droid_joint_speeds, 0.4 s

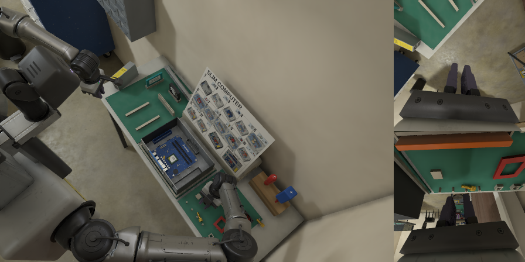R joints 79 56 -119 94 101 -70 -143, 395 -359 80, -43 8 -90, -7 -100 -5, 18. L joints 119 52 -125 131 -84 70 6, 390 231 325, 0 0 -100, -91 -41 0, 12. Torso joints 467. Base. Camera 136 -412 1254, 38 23 -90, 65 -76 8

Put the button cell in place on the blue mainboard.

[0.26, -0.17, 0.08, 0.42, -0.14, -0.17, -0.12, 0.84, 0.00, 0.00, 0.00, 0.00, 0.00, 0.00, 0.00, 0.87, 0.001, 0.000, 0.000, 0.000]
